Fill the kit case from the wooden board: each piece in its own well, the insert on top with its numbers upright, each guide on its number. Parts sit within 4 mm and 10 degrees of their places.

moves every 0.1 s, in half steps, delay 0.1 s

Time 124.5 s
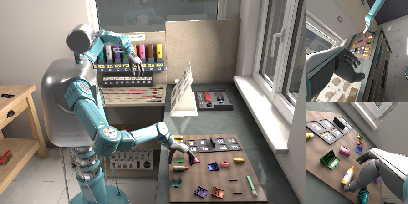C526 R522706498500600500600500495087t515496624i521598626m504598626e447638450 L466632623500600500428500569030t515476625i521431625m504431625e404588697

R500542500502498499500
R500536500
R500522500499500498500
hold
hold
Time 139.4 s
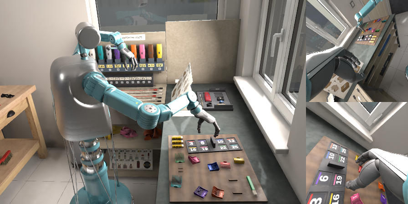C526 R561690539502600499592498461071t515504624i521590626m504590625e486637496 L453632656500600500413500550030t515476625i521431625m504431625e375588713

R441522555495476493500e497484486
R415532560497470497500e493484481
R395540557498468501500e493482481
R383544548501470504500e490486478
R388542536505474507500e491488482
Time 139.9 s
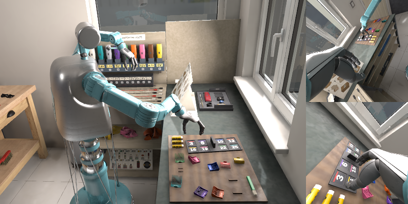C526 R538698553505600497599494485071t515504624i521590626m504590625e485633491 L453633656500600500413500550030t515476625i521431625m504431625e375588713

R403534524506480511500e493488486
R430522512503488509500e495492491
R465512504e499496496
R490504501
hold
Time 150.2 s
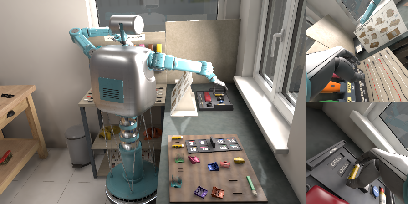C526 R620710705500600500600500494060t516509624i521584625m504585625e574635641 L445633741500600500402500483030t515476625i521431625m504431625e349588734

hold
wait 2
R502502499501502502500
R502506499
R500508500
R499508498
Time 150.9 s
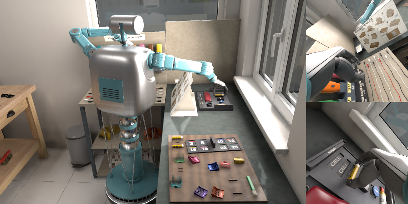C526 R620711705500600501600500493060t516509624i521584625m504585625e574635641 L445633741500600500402500483030t515476625i521431625m504431625e349588734

R499508498
hold
R500502500
hold
hold
Rt500507500i500496500m500497500
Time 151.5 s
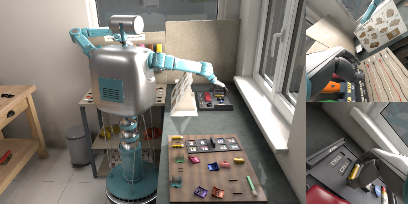C526 R620712705500600501600500493060t516509624i521584625m504585625e574635641 L445633741500600500402500483030t515476625i521431625m504431625e349588734

Rt501500500i500499500m500499500
Rt500499500i500501500m500501500
Rt500499500i500502500m500502500
Rt500498500i500502500m500503500
Ri500502500
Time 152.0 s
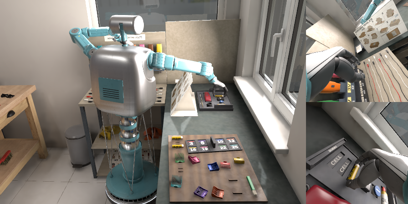C526 R620712705500600501600500493065t516507624i521587625m504587625e574635641 L445633741500600500402500483030t515476625i521431625m504431625e349588734

Rm500501500
hold
Rt499500500
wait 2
R500476500
R500450500t500497500i500502500m500502500
R492420496t500496500i500503500m500503500e513462478
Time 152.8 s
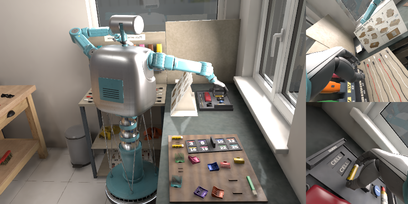C526 R620709705500600501600500493067t515506624i521588625m504588625e575633640 L445633741500600500402500483030t515476625i521431625m504431625e349588734

R483402493m500503500e514452469
R472394493498498501500
R464402494
R468420499
R475442502
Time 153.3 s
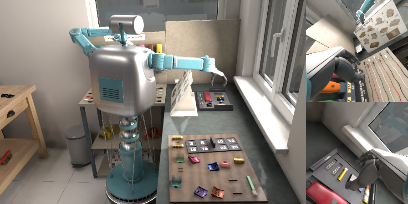C526 R614684703500600500600500494074t515502624i521591625m504591625e578623632 L445633741500600500402500483030t515476625i521431625m504431625e349588734

R486470503
hold
hold
hold
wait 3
R501502502
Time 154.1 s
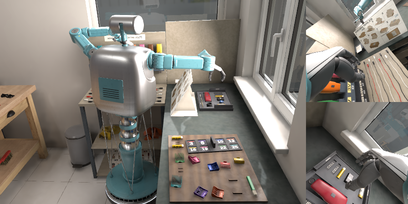C526 R611679704499600500600501494074t515502624i521591625m504591625e578622632 L445633741500600500402500483030t515476625i521431625m504431625e349588734

hold
hold
hold
B496501496
B486504483
B473509465
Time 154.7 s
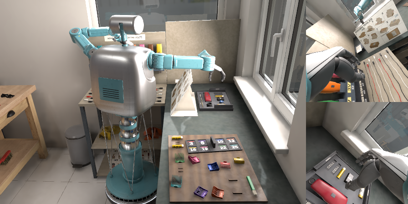C526 R611679702499600500600501493074t515502624i521591625m504591625e576623628 L446633740500600500401500483030t515476625i521431625m504431625e350588734

B460513450
B452516440
B449517435
B450517437
B457514445
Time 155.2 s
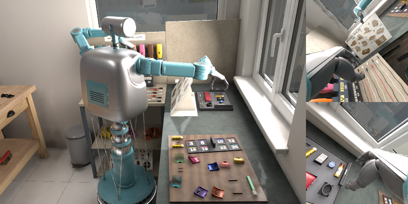C526 R604679654500600500597501475074t515502624i521591625m504591625e557622591 L448632722500600500400500502030t515476625i521431625m504431625e353588734

B467511458
B481506475
B492502489
B489499487
B475499471
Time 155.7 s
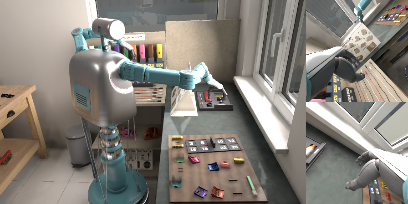C526 R593679620500600500593501462074t515502624i521591625m504591625e537623561 L448633709500600500401500516030t515476625i521431625m504431625e355588733

B460499453
B449500441
B445500436
B446500437
B452500444
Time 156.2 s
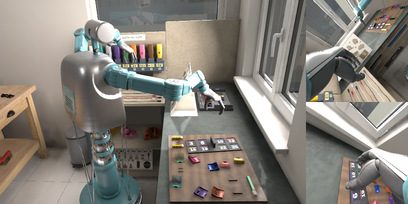C526 R573679567500600500583501445074t515502624i521591625m504591625e504622518 L448632683500600500406500535030t515476625i521431625m504431625e363588725

B463500456
B478500473
hold
hold
hold
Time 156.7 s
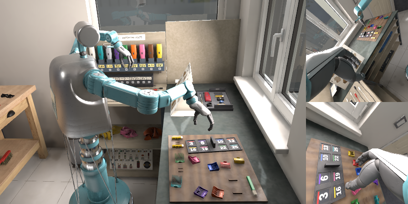C526 R557679540500600501577501436074t515502624i521591625m504591625e488622503 L446632669500600500411500545030t515476625i521431625m504431625e365588721

hold
hold
R499500498
hold
hold
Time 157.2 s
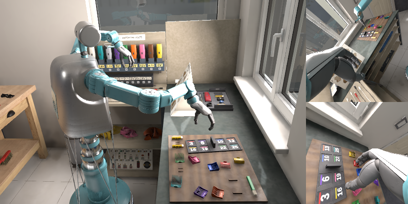C526 R557679540500600500577501436074t515502624i521591625m504591625e488622503 L446632669500600500411500545030t515476625i521431625m504431625e365588721

hold
R498502501
R495510510497494499500
R483528529494480496500
R460552555492464494500e497508497
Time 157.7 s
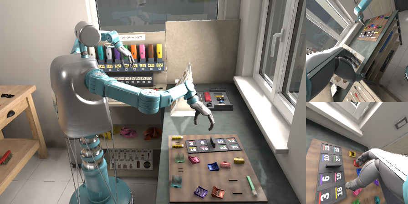C526 R557680542500600499579499438074t515502624i521591625m504591625e488623503 L446633669500600500411500545030t515476625i521431625m504431625e365588721

R433574575492450494500e497510497
R408586586497440499500e494514494
R389584587501440504500e494514494
R384572574506446506500e494510496
R401552555507460508500e496508495
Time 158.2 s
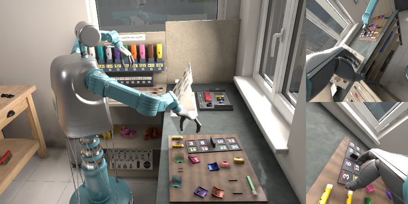C526 R535700561504600497598496481074t515502624i521591625m504591625e487627502 L446632669500600500411500545030t515476625i521431625m504431625e365588721

R439528531505478507500
R476510511
R496502501501498502500
hold
hold
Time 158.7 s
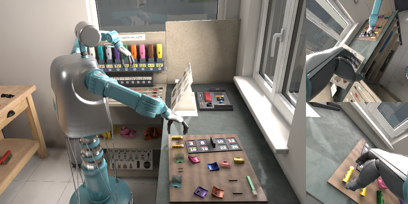C526 R524705567501600500600499496074t515502624i521591625m504591625e486628502 L446632669500600500411500545030t515476625i521431625m504431625e365588721

hold
hold
R502498499
R503498501
hold
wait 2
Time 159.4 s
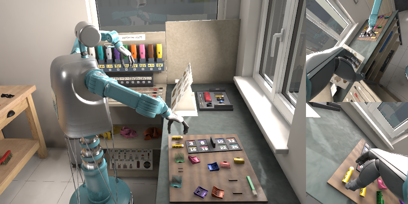C526 R524705567500600500600500496074t515502624i521591625m504591625e486627502 L446633669500600500411500545030t515476625i521431625m504431625e365588721

R500518500
R500536500503500501500
R500544500
R500538500
R501524502
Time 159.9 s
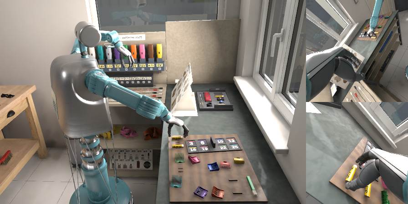C526 R524712567500600501600500496074t515502624i521591625m504591625e487630503 L446633669500600500411500545030t515476625i521431625m504431625e365588721

hold
hold
Rt500503500i500496500m500497500
Rt500505500i500494500m500495500
Ri500494500m500495500
Rt500505500i500494500m500495500
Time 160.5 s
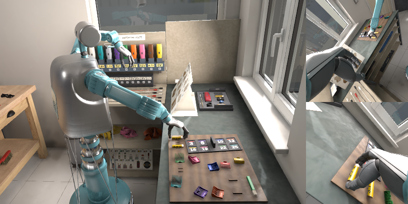C526 R524714567500600501600500496066t515505624i521586625m504588625e487631504 L446633669500600500411500545030t515476625i521431625m504431625e365588721

Rt500504500i500494500m500495500
Rt500499500i500499500m500495500
Rt500502500i500499500m500499500
Rt500508500i500496500
Rt501514500i500493500m500498500
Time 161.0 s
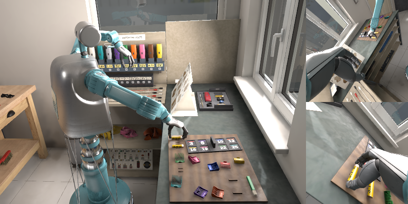C526 R524714567500600501600500496063t515506624i521584625m504584625e487631504 L446633669500600500411500545030t515476625i521431625m504431625e365588721

Rt501515499i500491499m500496499
Ri500490499m500495499
hold
Rt500514499
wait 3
R500474500
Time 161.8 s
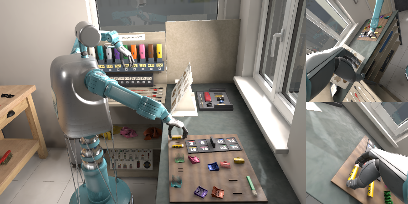C526 R524714567500600501600500496060t515508624i522583625m504584625e487631504 L446633669500600500411500545030t515476625i521431625m504431625e365588721

R506448498500504500500
R524426491500522500500e503470497
R546420486500542500500e512470510
R574436476500566500500e525480534
R592462467498580501500
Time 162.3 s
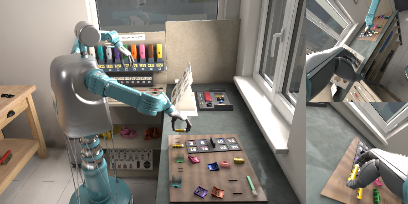C526 R531698565500600501597500475060t515508624i522583625m504584625e487626503 L446632669500600500411500545030t515476625i521431625m504431625e365588721

R595478451500574500500
R587484435500556500500
R577482417500536500500
R568480410499520498500
R559476404e488482472
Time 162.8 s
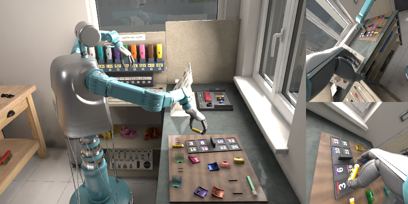C526 R555692547500600501571501429060t515508624i522583625m504584625e491625510 L446632669500600500411500545030t515476625i521431625m504431625e365588721

R552476407499500498500t502514500
R540480422499496498500
R527486444
R514492469500498500500
R505496490500498500500
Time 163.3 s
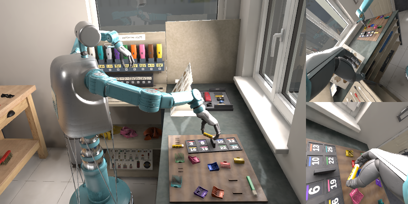C526 R565688529500600501571501430060t516508625i522583625m504584625e488622504 L446633669500600500411500545030t515476625i521431625m504431625e365588721

hold
hold
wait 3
R499502503
hold
hold
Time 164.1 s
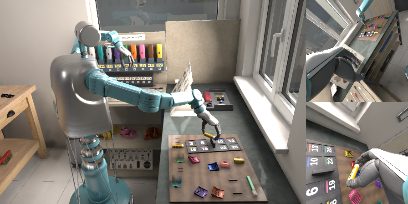C526 R565688529500600501572501431060t516508625i522583625m504584625e488622504 L446633669500600500411500545030t515476625i521431625m504431625e365588721

Rt500514499i499490500
hold
hold
B505501505
B516503518
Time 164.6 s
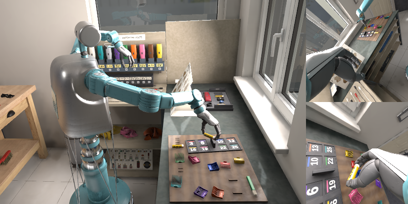C526 R565688530500600501572501431060t515508625i521583626m504584625e488622504 L446632669500600500411500545030t515476625i521431625m504431625e365588721

B532507536
B544510550
B549512555
B546511551
B536508540
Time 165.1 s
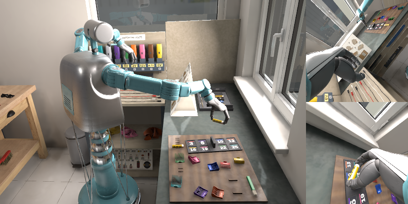C526 R587688573500600501582501443060t515508625i521583626m504584625e513622531 L449633693500600500405500530030t515476625i521431625m504431625e361588730

B520505523
R498498494 B509502512
B514500518
B530499534
B545500549
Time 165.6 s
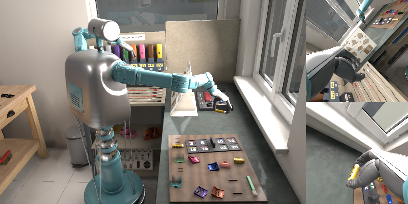C526 R598687603500600502588501452060t515508625i521583626m504584625e533622559 L447632706501600501402501519030t515476625i521431625m504431625e356588736

B551501556
B548501553
B537500541
B520500523
B509499512
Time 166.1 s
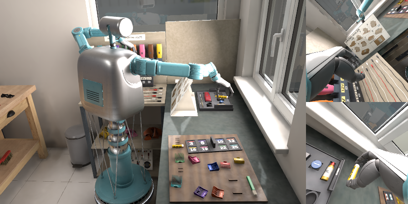C526 R613688653499600501595501468060t515508625i521583626m504584625e555622597 L447633729500600500400500503030t515476625i521431625m504431625e351588741

B514496518
B530493535
B544491551
B549490557
B545490552
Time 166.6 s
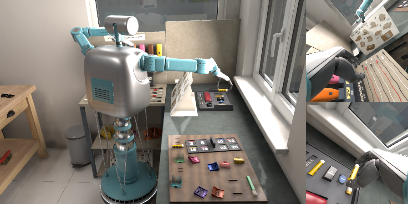C526 R620688684499600501598501479060t515508625i521583626m504584625e566622617 L446633740500600500400500491030t515476625i521431625m504431625e350588742

B533492539
Rt499514499 B517496520
hold
hold
hold
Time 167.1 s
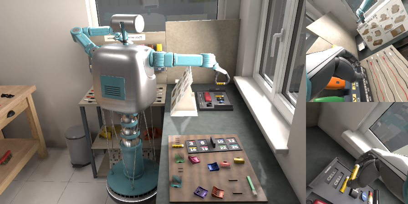C526 R623688711499600501599501488060t514508625i521583626m504584625e578622645 L445633750500600500402500481030t515476625i521431625m504431625e348588742

hold
hold
hold
hold
Rt502514499
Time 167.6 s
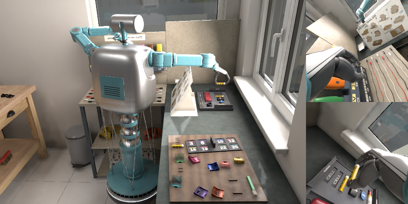C526 R623688710500600501599501488060t514508625i521583626m504584625e578622644 L444632750500600500402500482030t515476625i521431625m504431625e348588742

hold
hold
R494520508
R489546517501500502500
R490576520
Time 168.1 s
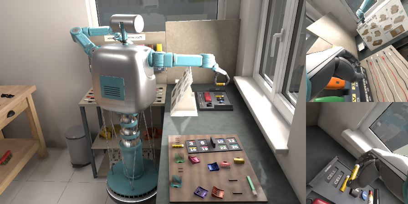C526 R622691711499600501599501488060t515508624i521583626m504584625e578622645 L444632750500600500402500481030t515476625i521431625m504431625e348588742

R495590517501498502500
R497582510
R499560503
R500532500
hold
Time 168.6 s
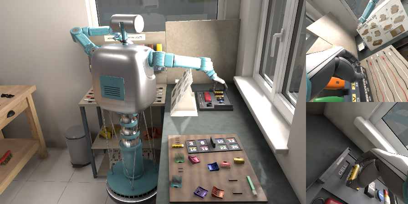C526 R621710714498600501599502489060t515508624i521583626m504584625e575632652 L444633750500600500402500481030t515476625i521431625m504431625e348588742

R500500500
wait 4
R501498497
hold
hold
hold
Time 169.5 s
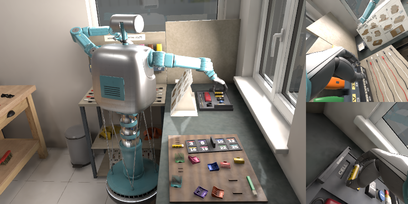C526 R621710714498600502599502489060t515508624i521583626m504584625e575632652 L444633750500600500402500481030t515476625i521431625m504431625e348588742

R500502500
R499504498500498500500
R499506496
R499506498
R500508500
R501508502
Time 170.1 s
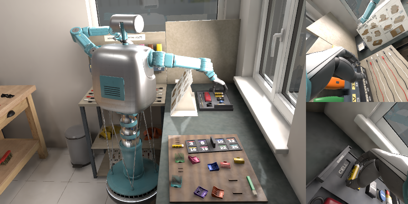C526 R621711714498600501599502490060t515508624i521583626m504584625e575632652 L444633750500600500402500481030t515476625i521431625m504431625e348588742

hold
R500502500
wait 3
Rt501507500i500495500m500498500
Rt499500500i500499500m500499500
Rt500499500i500501500m500501500
Rt500499500i500502500m500502500
Rt500499500i500502500m500503500
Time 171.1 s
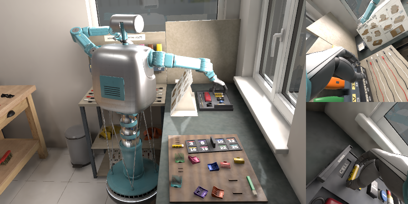C526 R621712714498600502599502490063t515506624i521584626m504584625e575633652 L444633750500600500402500481030t515476625i521431625m504431625e348588742

Rt500499500
Ri500501500
Rt500501500i500502500m500501500
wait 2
R500476500
R497450499t500497500i500503500m500503500e510470486
